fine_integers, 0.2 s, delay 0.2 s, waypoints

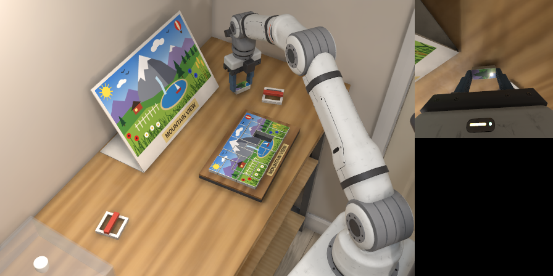R 675 -316 29, 0 0 -100, -27 -96 0, 54. Base. Camera -88 724 1136, 45 -52 -73, -75 -66 0
67516,-31585,2903,-31098,4309,23,5449,0,0,0

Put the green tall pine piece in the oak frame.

65424,-30142,8091,-30800,6101,13,4869,25,-4,3
